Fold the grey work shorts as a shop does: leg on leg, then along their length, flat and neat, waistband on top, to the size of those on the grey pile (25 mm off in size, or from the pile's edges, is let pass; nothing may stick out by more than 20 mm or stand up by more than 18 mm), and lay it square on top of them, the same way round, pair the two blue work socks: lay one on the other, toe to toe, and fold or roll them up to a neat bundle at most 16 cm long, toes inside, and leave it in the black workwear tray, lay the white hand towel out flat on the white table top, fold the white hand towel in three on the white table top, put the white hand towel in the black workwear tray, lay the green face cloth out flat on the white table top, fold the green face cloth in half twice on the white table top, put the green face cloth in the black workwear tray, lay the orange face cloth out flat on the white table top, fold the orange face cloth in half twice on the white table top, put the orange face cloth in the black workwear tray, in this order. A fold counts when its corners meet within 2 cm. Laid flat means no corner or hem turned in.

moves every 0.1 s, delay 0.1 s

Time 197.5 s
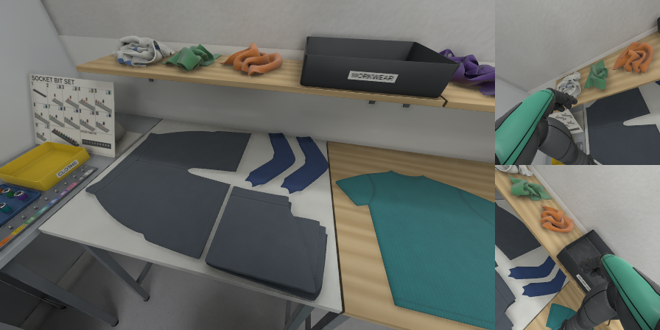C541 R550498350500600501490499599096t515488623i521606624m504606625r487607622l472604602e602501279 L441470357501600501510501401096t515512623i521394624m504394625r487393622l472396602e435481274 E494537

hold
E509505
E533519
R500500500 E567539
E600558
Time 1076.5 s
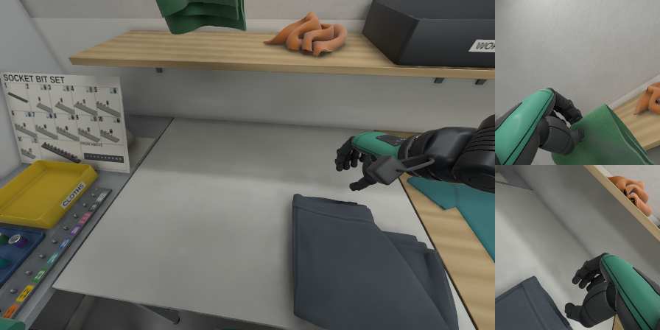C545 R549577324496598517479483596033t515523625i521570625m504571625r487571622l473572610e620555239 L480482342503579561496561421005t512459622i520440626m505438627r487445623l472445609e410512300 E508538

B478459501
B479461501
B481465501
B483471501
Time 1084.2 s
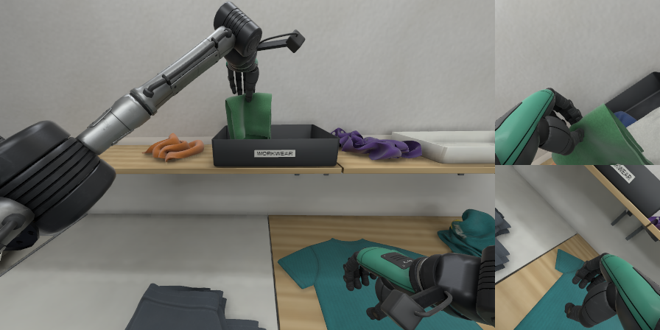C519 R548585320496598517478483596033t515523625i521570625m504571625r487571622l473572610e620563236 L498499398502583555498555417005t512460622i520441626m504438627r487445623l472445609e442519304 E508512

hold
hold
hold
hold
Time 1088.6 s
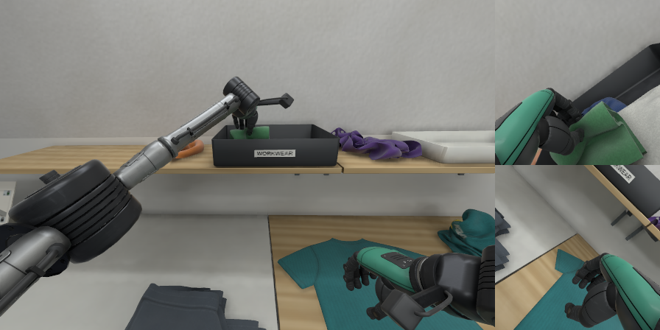C519 R548585320496598517478483596033t515523625i521570625m504571625r487571622l473572610e620563236 L499524415502584554497554416005t512460622i520441626m504438627r487445623l472445609e447530306 E508512

L499478491e497488497
L500476490e499486497
L500474489e501486497
L500476487
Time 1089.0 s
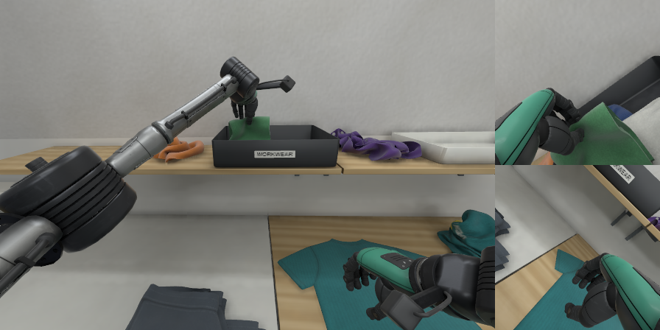C519 R548586320496598517478483596033t515523625i521570625m504571625r487571622l473572610e620563236 L499515411502584554497554416005t512460622i520441626m504438627r487445623l472445609e447526306 E508512

L500479486
L500481485
L500483485
L500484485
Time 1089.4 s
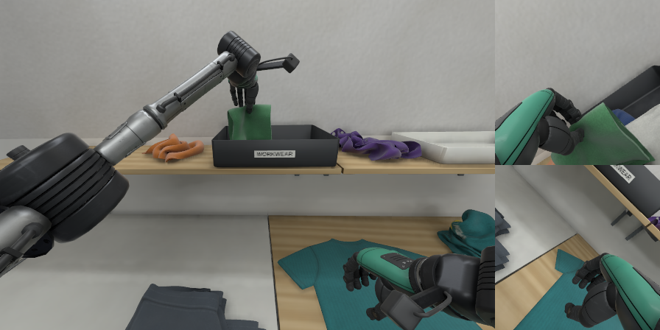C519 R548586320496598517478483596033t515523625i521570625m504571625r487571622l473572610e620563236 L499506405502584554497554416005t512460622i520441626m504438627r487445623l472445609e445522305 E508512

L500490485499500500500
L500497485498499501500
L500500486498499501500
L500500487498500500500
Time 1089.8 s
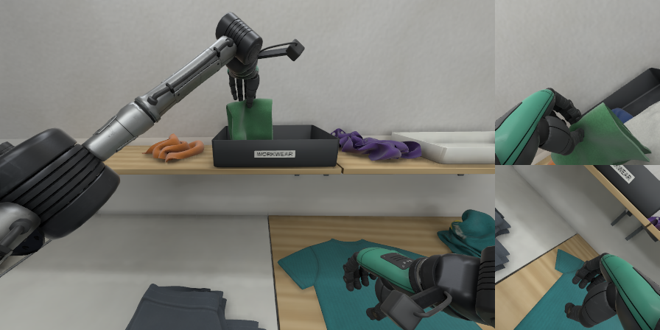C519 R548585320496598517478483596033t515523625i521570625m504571625r487571622l473572610e620563236 L499503398501585553497553415005t512460622i520441626m504438627r487445623l472445609e443521304 E508512

L500500488498500500500
L500500490498500500500
L499501491498500500500
L499501492
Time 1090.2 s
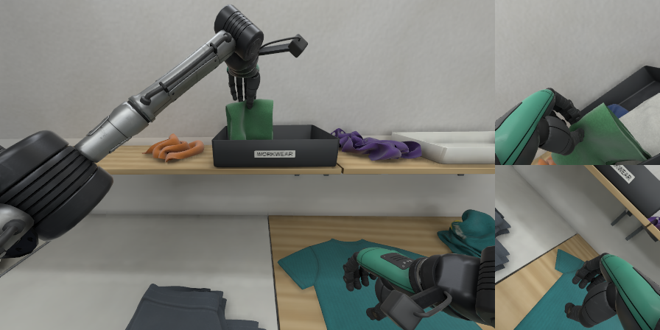C519 R548585320496598517478483596033t515523625i521570625m504571625r487571622l473572610e620563236 L499503394501586551497551414005t512460622i520441626m504438627r487445623l472445609e441521305 E508512

hold
hold
hold
hold
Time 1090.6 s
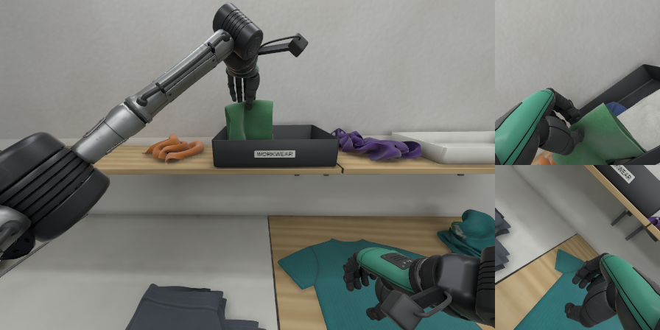C519 R548585320496598517478483596033t515523625i521570625m504571625r487571622l473572610e620563236 L499503392501586550497550414005t512460622i520441626m504438627r487445623l472445609e439522305 E508512

L500499499
hold
hold
hold
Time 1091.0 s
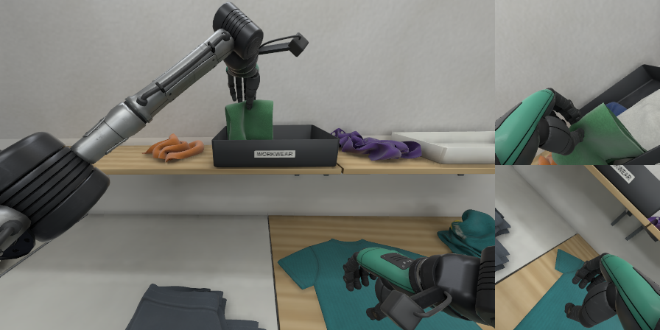C519 R548585320496598517478483596033t515523625i521570625m504571625r487571622l473572610e620563236 L499503392501586550497550414005t512460622i520441626m504438627r487445623l472445609e439522305 E508512

hold
hold
hold
hold
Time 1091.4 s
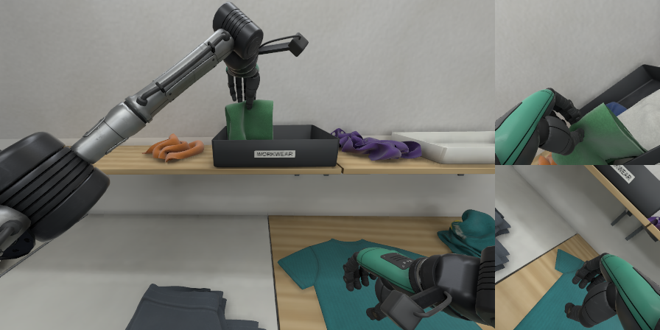C519 R548585320496598517478483596033t515523625i521570625m504571625r487571622l473572610e620563236 L499503392501586550497550414005t512460622i520441626m504438627r487445623l472445609e439522305 E508512

L500503500
L501506501
L500508502
L500508502
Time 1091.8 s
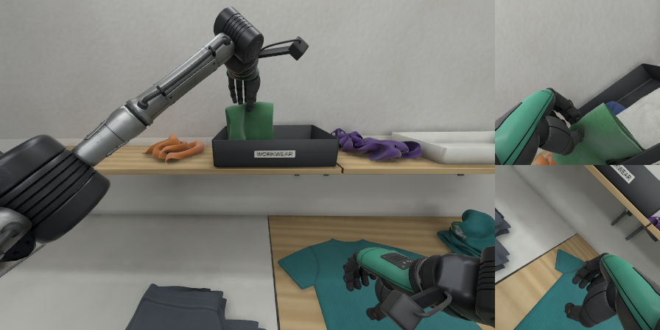C519 R548585320496598517478483596033t515523625i521570625m504571625r487571622l473572610e620563236 L499505392501586550497550414005t512460622i520441626m504438627r487445623l472445609e439522305 E508512

L500508506e498501500
L500509509501500499500
L499509510502500499500
L500510511502500500500
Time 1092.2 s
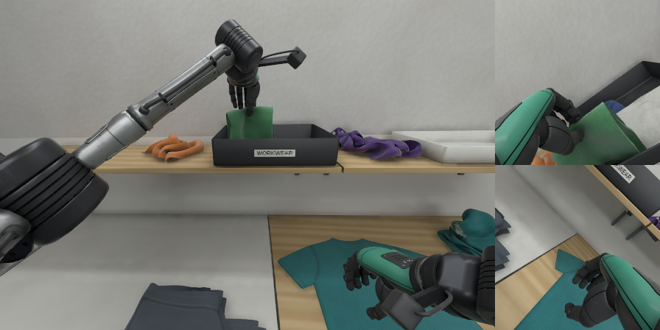C519 R548585320496598517478483596033t515523625i521570625m504571625r487571622l473572610e620563236 L499509395502586551497551414005t512460622i520441626m504438627r487445623l472445609e438523305 E508512

L499511514502499500500
L500512515
L500513516
L500513517
